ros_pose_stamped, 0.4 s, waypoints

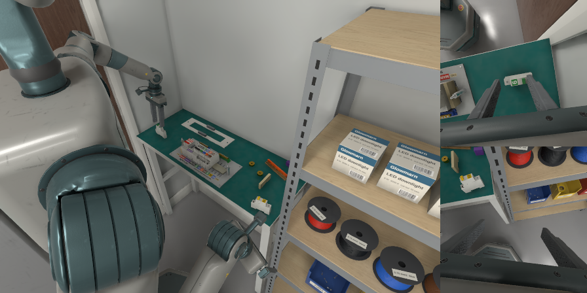R 372 -161 133, 46 12 -88, 3 -99 -12, 128. L 341 720 101, -13 -5 -99, -26 97 -1, 60. Base. Camera 122 -442 883, 34 67 -66, 87 -49 -5
right_pose: {position: {x: 0.3724, y: -0.1610, z: 0.1330}, orientation: {x: -0.969, y: 0.000, z: -0.239, w: 0.060}}
right_gripper: {position: 0.1280}
left_pose: {position: {x: 0.3411, y: 0.7203, z: 0.1008}, orientation: {x: 0.131, y: -0.989, z: 0.015, w: 0.068}}
left_gripper: {position: 0.0601}
base: {forward: 0.0000, left: 0.0000, turn_left: 0.000}

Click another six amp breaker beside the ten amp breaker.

right_pose: {position: {x: 0.3723, y: -0.1612, z: 0.1329}, orientation: {x: -0.969, y: 0.000, z: -0.239, w: 0.061}}
left_pose: {position: {x: 0.3370, y: 0.7314, z: 0.0628}, orientation: {x: 0.153, y: -0.986, z: 0.011, w: 0.069}}
base: {forward: 0.0000, left: -0.0002, turn_left: 0.000}
